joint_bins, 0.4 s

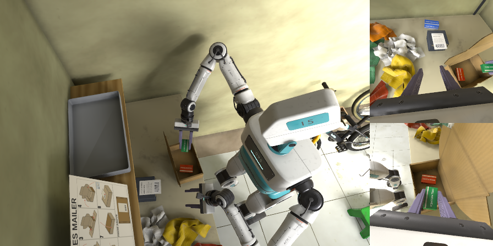R joints -4 112 -20 129 119 -32 -44, 363 -283 902, 26 46 -85, 87 -49 0, 39. L joints 66 28 -66 119 53 -83 63, 473 -9 952, 43 -38 -82, -37 -90 23, 56. Torso joints 347. Base. Camera 625 218 2235, -21 -42 -88, -91 42 2

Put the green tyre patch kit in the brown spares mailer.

118 125 134 127 121 131 132 76 128 128 128 128 128 128 128 112 128 128 128 128
